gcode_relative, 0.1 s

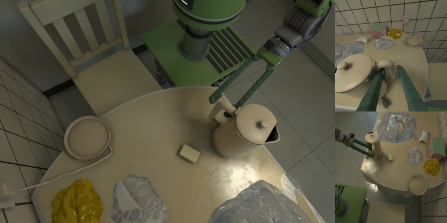R 362 483 960, 72 13 -69, 18 -98 0, 44. Camera 686 585 1582, -23 -27 -93, -84 54 5

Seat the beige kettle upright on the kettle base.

G91 G1 X5.1 Y1.3 Z-1.5 A0.2 B-1.2 C-0.4 S44.0
